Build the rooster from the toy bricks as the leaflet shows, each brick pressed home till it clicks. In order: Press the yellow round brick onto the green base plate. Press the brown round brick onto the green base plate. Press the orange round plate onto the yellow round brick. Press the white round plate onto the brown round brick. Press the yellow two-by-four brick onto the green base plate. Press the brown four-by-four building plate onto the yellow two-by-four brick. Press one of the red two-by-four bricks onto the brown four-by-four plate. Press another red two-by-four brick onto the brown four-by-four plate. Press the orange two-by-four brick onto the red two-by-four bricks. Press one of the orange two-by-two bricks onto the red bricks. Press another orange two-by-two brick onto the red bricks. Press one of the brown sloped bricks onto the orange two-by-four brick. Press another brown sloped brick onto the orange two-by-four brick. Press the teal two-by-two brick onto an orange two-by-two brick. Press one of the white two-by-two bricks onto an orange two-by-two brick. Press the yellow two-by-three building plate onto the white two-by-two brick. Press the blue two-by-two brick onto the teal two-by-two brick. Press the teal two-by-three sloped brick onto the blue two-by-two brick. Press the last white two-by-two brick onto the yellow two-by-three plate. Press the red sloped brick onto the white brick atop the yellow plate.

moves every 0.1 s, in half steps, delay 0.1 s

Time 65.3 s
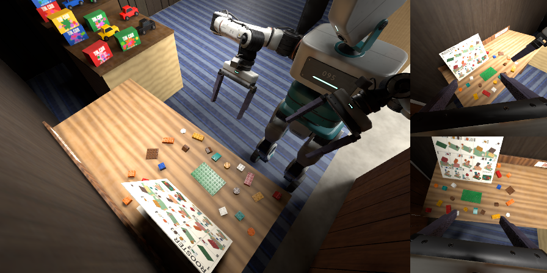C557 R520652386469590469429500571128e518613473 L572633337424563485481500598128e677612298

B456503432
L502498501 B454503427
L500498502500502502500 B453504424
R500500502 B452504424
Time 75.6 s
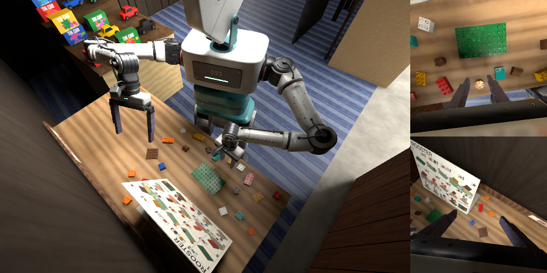C557 R432652351487590457405500530128e390614431 L524722355500600500428500569052e596643338

hold
hold
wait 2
L514498513500502500500
L525498525
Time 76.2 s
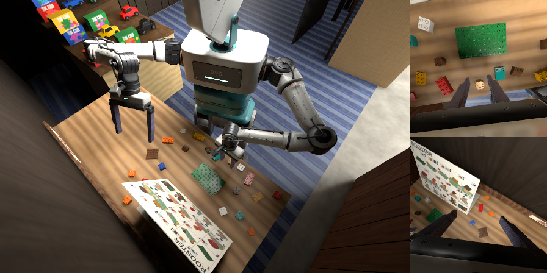C557 R432652351487590458405500530128e390614431 L524722355500600500428500569052e596643338

L527500526500502500500
L521500519
L511500512
hold
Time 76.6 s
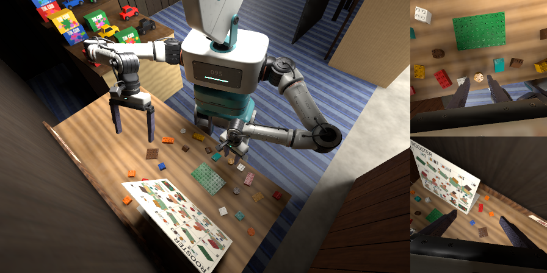C557 R432652351487590457405500530128e390614431 L529722360500600500429500570052e600643339

hold
hold
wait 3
L502522500
L502544500
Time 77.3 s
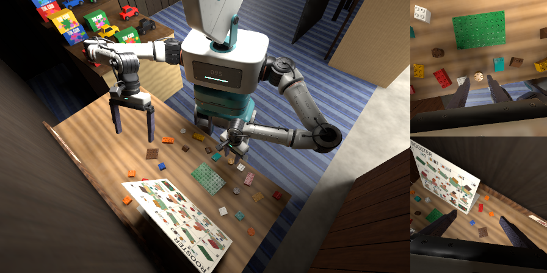C557 R432652351487590457405500530128e390614431 L529722361500600500429500570052e600643339

L500542502
L500530500
L500518500
L500510500500500500460
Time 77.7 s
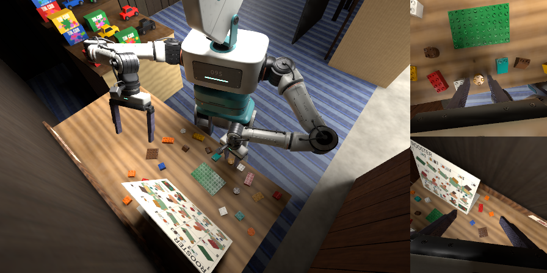C557 R432652351487590458405500530128e390614431 L529730360500600500429500570052e600647340

L500506500500500500460
L500502500500500500460
L500500500500500500461
hold
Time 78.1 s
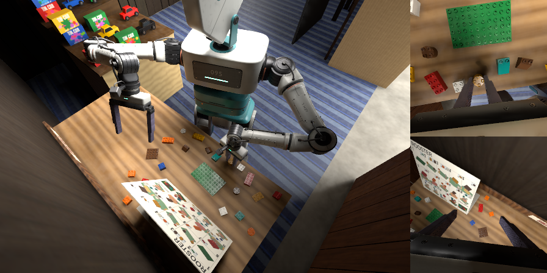C557 R432652351487590457405500530128e390614431 L529732361500600500429500570031e600648340

hold
L500496500
L500476500
L495456497500498500500
L473456490500488500500e476474487
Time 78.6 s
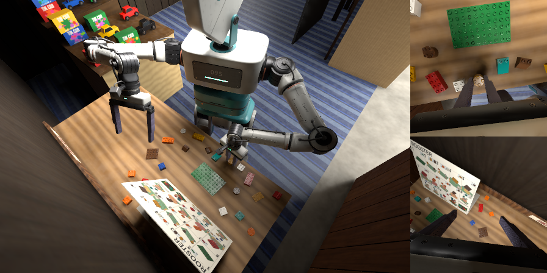C557 R432652351487590458405500530128e390614431 L529729361500600500429500570031e600647340

L444466483500476500500
L415482472500462500500
L392496466500450500500
L381504464500446500500
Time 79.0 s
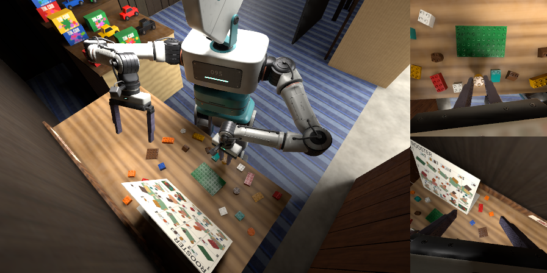C557 R432652351487590458405500530128e390614431 L518722357500600500418500557031e590644337

L381506464499446502500
L390506464499450502500
L403506469499456502500e414502512
L430506477499468502500e439500511
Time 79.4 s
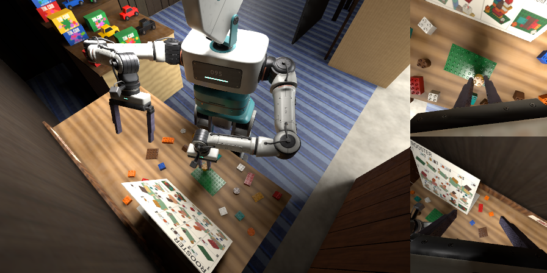C557 R432652351487590458405500530128e390613431 L493723349501600501402501520031e566648337

L457504484499480502500
L482502492
hold
L500500498498500500500
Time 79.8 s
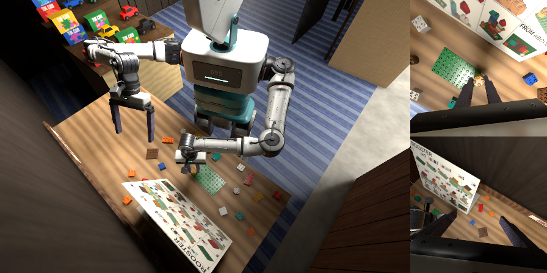C557 R432652351487590457405500530128e390613431 L482724345500600501400500503031e556648339

hold
hold
hold
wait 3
L502508501
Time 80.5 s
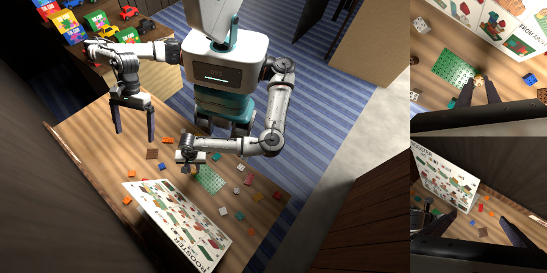C557 R432652351487590458405500530128e390614431 L482724345500600500400500503031e556648339

L504514501500498500500
L502518501
L500518500
L500516500
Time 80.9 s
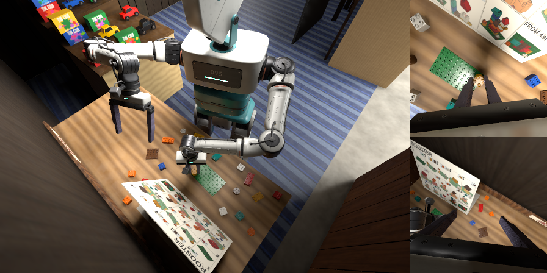C557 R432652351487590458405500530128e390614431 L483727345500600500400500502031e557649339

L500514500
L502516500
L504518499
L506520499
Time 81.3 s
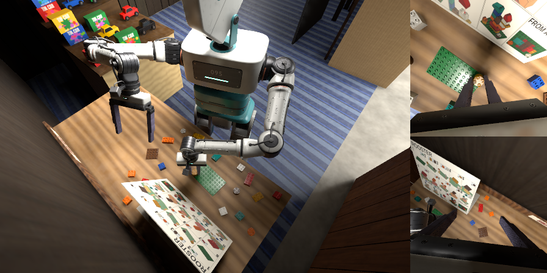C557 R432652351487590457405500530128e390613431 L483729345500600500400500502031e557651339

L506524499
hold
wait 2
L504510499
L502502500502500500521
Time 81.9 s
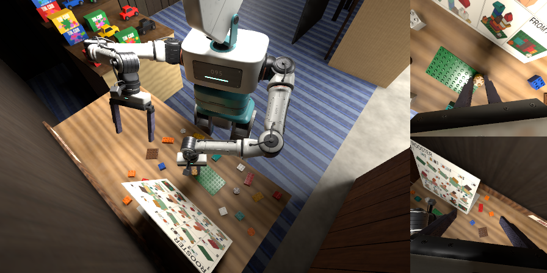C557 R432652351487589457405500530128e390614431 L483730345499600500400499502031e557652339

L500500500
hold
hold
hold
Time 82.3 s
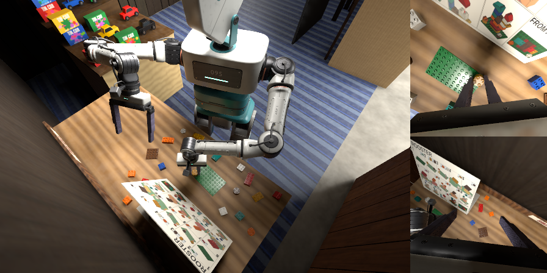C557 R432652351487590458405500530128e390614431 L483730345500600500400500502036e557652339

hold
L500496500
L500474500
L505454497500498500500
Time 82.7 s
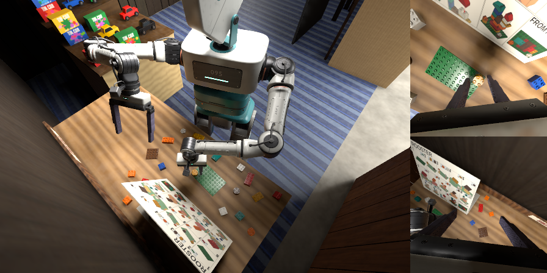C557 R432652351487590457405500530128e390613431 L483730345500600500400500502052e557652339

L533456483500486498500
L567470471500470498500e568480483
L596488455500458500500e595486484
L614500446500450500500e613494492
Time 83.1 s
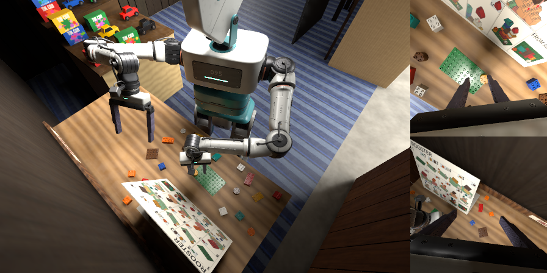C557 R431652351487590457405500530128e390614431 L490721342500600500400500491052e565647337

L620504443500446500500e620496502
L620506445502448500500e610496511
L613506449502450500500e600494518
L600504454500456498500
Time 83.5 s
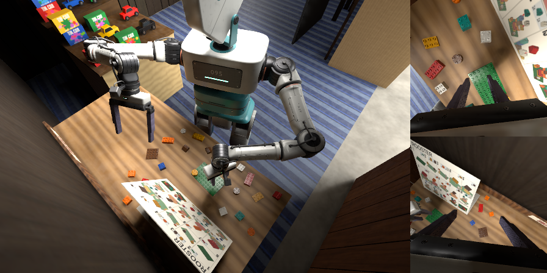C557 R432652351487590457405500530128e390614431 L516722330499600500412499453052e590646337

L574502465500468498500
L546502478500480498500
L520500489500490498500
L505500497
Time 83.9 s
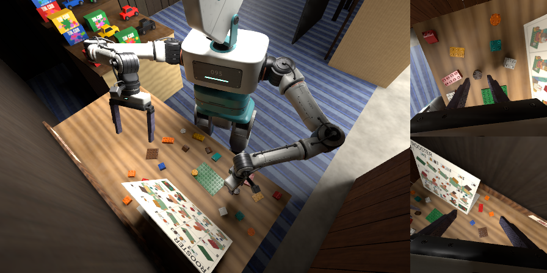C557 R432652351487590457405500530128e390614431 L532722322500600500426500432052e605645341

hold
hold
hold
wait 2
L500522500500502500500
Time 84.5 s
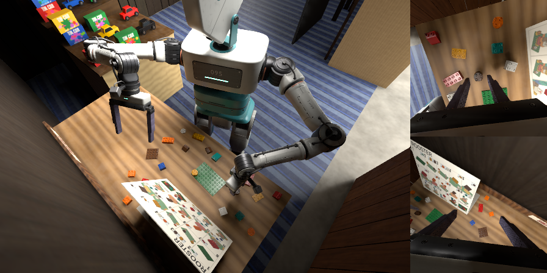C557 R432652351487590458405500530128e390613431 L533722322500600500427500431052e605645341

L500542500
L500542502
L502530500
L500520500
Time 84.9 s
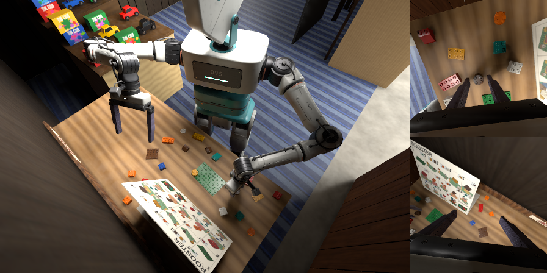C557 R432652351487590458405500530128e390613431 L533730322500600500427500432052e604648342

L500510500
L500504500
L500502500
L500500500500500500460
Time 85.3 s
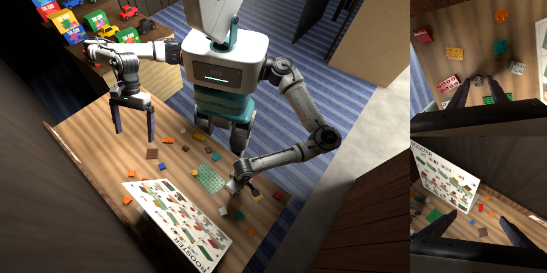C557 R432652351487590457405500530128e390613431 L533732322500600500427500432052e604649342

L500500500500500500460
L500500500500502502460
hold
L500500500500500500500
L500500500500498500465
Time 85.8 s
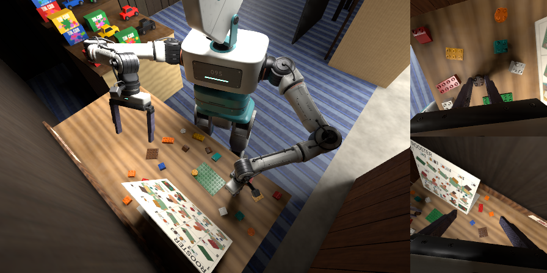C557 R432652351487590457405500530128e390613431 L533732322500600500426500433031e604649342

L500496500
L496476499
L484456500
L449456501e456482480
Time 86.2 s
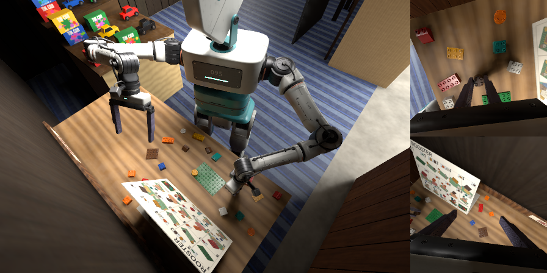C557 R432652351487590458405500530128e390614431 L532728322499600500427499432030e604649342

L414468501e421488473
L395484502500498498500
L397496501
L422500501
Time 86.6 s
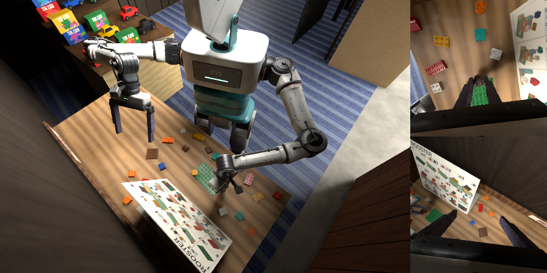C557 R432652351487590458405500530128e390613431 L514723322501600500427501431030e589647337

L452502500
L479502499
hold
hold
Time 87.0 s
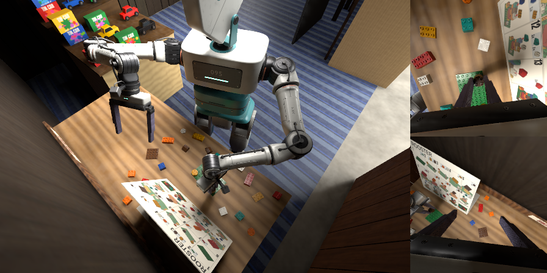C557 R432652351487590458405500530128e390613431 L505723322500600500427500431030e578648336

hold
L500500500
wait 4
L500510500
L502520500
L502524500
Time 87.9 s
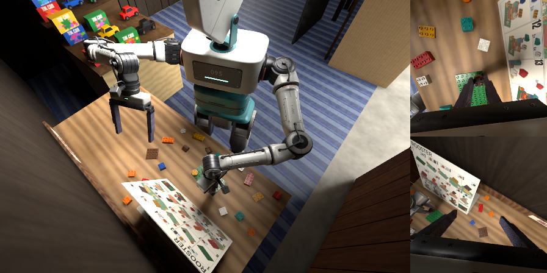C557 R432652351487590457405500530128e390614431 L505724322500600500427500431030e578648336

L500520500
L500518500
L500516500
L502518500
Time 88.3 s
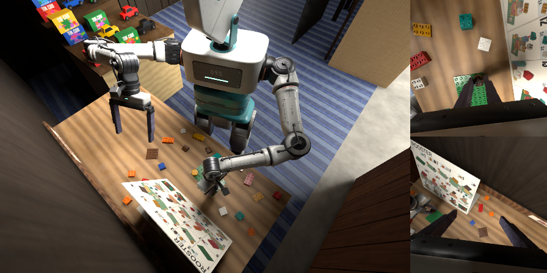C557 R432652351487590457405500530128e390614431 L505729322500600500427500431030e578651337

L504518499
L504522501
L506526500e500502500
Le500502500
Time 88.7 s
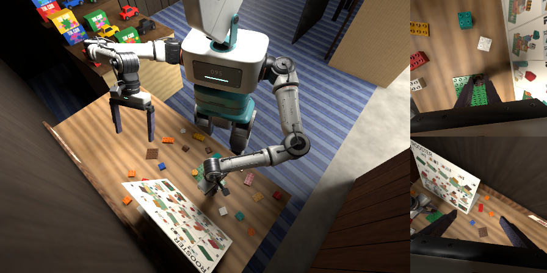C557 R432652351487589457405500530128e390613431 L505730322499600499427499431030e578652337

hold
hold
L504512501
L502502500502500500521
L500500500
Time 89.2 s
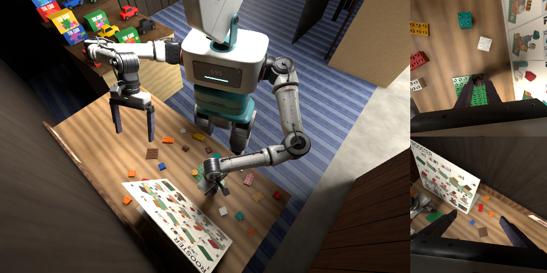C557 R432652351487590457405500530128e390614431 L505730322499600499427499431030e578651337

hold
hold
hold
hold
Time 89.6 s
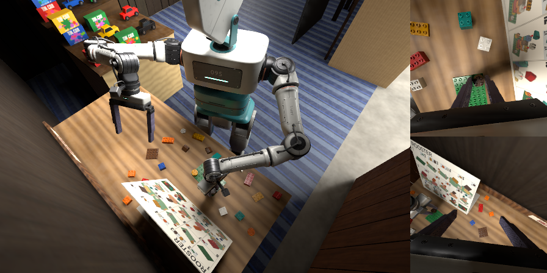C557 R432652351487590457405500530128e390614431 L505730322500600500427500431049e578651337

L500496500
L500478500
L503458497
L516458481
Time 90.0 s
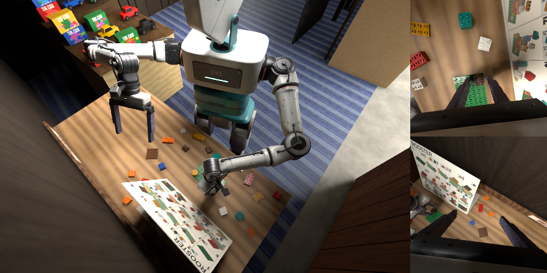C557 R432652351487590457405500530128e390614431 L505728322500600500427500432051e578650337

L534468463500498500500
L556484438
L573498422500496500500e542490502
L581506413e535490501
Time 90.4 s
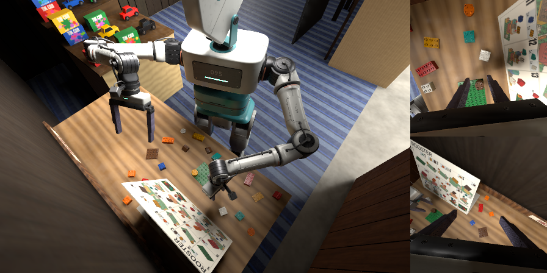C557 R432652351487590457405500530128e390614431 L512721314499600500428500431051e584647336

L581508411500496498500e532492504
L581508413500496498500e524496504
L579506414500496500500e515498502
L572506420498496500500
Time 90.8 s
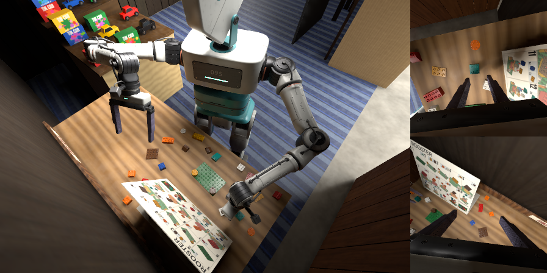C557 R432652351487590457405500530128e390613431 L530723295500600501430500429051e591645337

L563504430
L543502452498498499500
L526502471
L511502487
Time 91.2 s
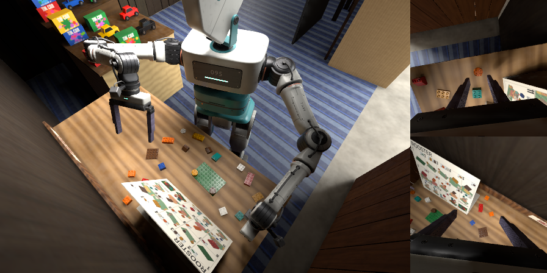C557 R432652351487590457405500530128e390614431 L544723280500600500432500427051e591645337

hold
L500500500500500500500
hold
hold
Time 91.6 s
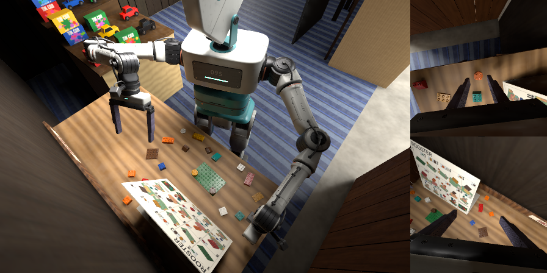C557 R432652351487590457405500530128e390614431 L545724278500600500432500427051e591645337

hold
hold
L500510500500514500500
L500518500500528500500
L502524500500526500500
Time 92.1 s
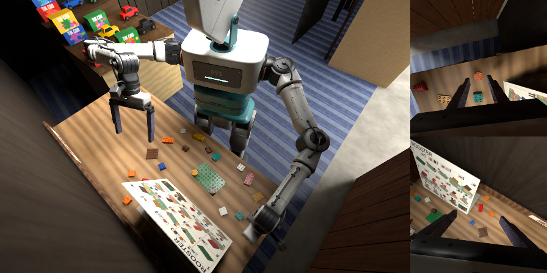C557 R432652351487590457405500530128e390614431 L545725279500600500427500432051e591646337

L501524498500520500500
L501528498
L500528500500504500500
L500522500
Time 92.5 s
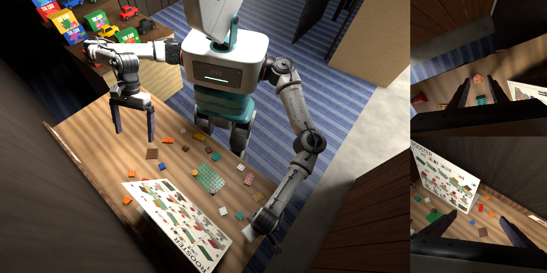C557 R432652351487590457405500530128e390614431 L546731278500600500419500442051e589648337

L500512500500500500460
L500506500500498500460
L500502500500500500460
hold
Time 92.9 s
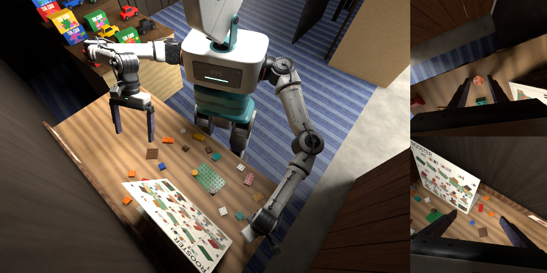C557 R432652351487590457405500530128e390614431 L545733278500600500419500442051e588650338

L500500500500500500460
L500500500500500500490
L500496500500500500490
L497478505500504500490
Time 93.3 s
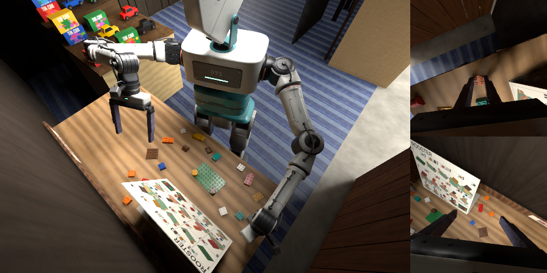C557 R432652351487590457405500530128e390614431 L545733278500600500418500442030e588650338

L490458511500510500500e516474498
L468452535500526500500
L444456562500540500500
L427470578500548500500
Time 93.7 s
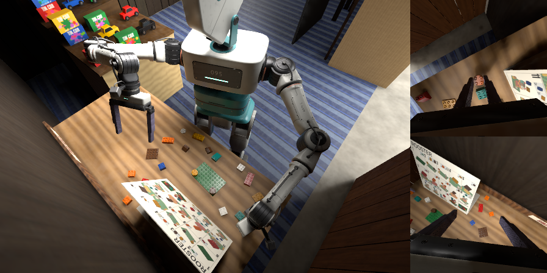C557 R432652351487590458405500530128e390614431 L540725284500600500411500454030e591646337

L420484584502552500500
L419494587502552500500e478494495
L419496587502552500500
L417498589502552500500
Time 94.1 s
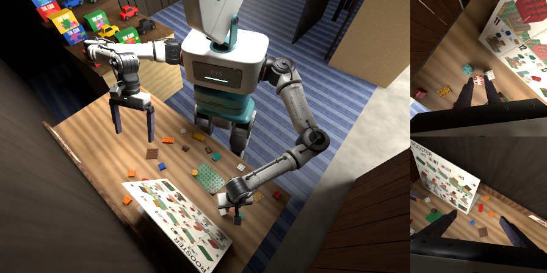C557 R432652351487590458405500530128e390614431 L523722302500600500400500492030e590644337

L417500589502552501500
L419502589500552502500
L419504587500552500500
L419508587500552500500e430502501
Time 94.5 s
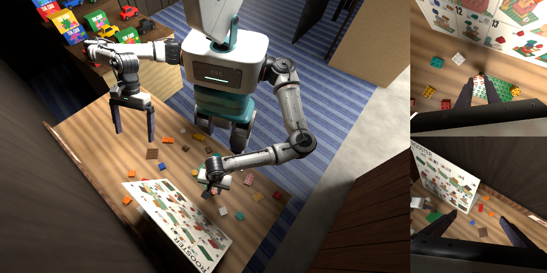C557 R432652351487590458405500530128e390614431 L505722322500600500405500531030e580646336

L419508587502550501500
L425508579500546502500
L437510568500540500500
L455506549500530500500
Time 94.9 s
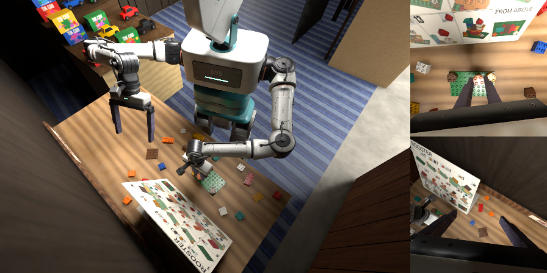C557 R432652351487590458405500530128e390613431 L488723340500600500423500564030e564647337

L472504530500518500500
L489502513
hold
L500500500
